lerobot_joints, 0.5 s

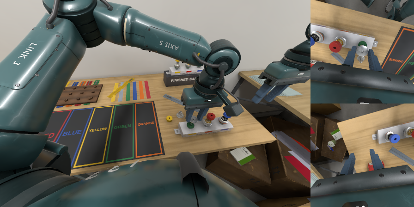R joints 103 53 -86 97 100 -104 22, 464 -274 141, -1 -1 -100, -40 92 0, 41. L joints 115 6 -103 100 -67 76 -69, 362 -55 87, 1 -1 -100, -38 93 -1, 33. Torso joints 254. Base. Head 15 45. Camera 108 21 384, 68 18 -71, 26 -97 0
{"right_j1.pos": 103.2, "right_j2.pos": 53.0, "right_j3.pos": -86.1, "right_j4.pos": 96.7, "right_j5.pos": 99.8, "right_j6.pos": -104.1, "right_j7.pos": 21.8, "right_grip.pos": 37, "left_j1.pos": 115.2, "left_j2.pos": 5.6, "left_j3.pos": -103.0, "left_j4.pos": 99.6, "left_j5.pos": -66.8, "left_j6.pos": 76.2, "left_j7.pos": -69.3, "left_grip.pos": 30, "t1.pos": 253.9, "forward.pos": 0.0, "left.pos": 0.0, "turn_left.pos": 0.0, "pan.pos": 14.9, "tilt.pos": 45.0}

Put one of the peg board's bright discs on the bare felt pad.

{"right_j1.pos": 103.2, "right_j2.pos": 53.0, "right_j3.pos": -86.1, "right_j4.pos": 96.7, "right_j5.pos": 99.8, "right_j6.pos": -104.1, "right_j7.pos": 21.8, "right_grip.pos": 37, "left_j1.pos": 114.4, "left_j2.pos": 9.1, "left_j3.pos": -103.5, "left_j4.pos": 104.5, "left_j5.pos": -70.7, "left_j6.pos": 70.8, "left_j7.pos": -67.2, "left_grip.pos": 0, "t1.pos": 253.9, "forward.pos": -0.1, "left.pos": 0.0, "turn_left.pos": 0.0, "pan.pos": 14.9, "tilt.pos": 45.0}
